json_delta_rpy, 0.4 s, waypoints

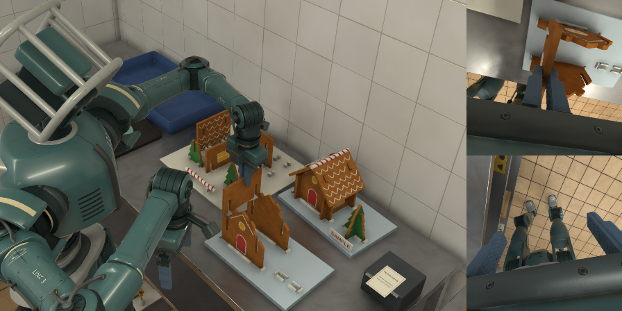R 336 -108 1170, 0 0 -100, 0 -100 0, 110. L 385 299 1078, 0 -1 -100, 85 -53 0, 8. Base. Camera 634 -852 2061, -19 77 -61, 97 26 2

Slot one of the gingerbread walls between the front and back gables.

{"left": {"position": {"x": -0.5, "y": 0.2, "z": -51.6}, "rotation": {"roll": 0.0, "pitch": 0.0, "yaw": 0.3}}, "base": {"forward": 0.1, "left": 0.0, "turn_left": 0.0}}
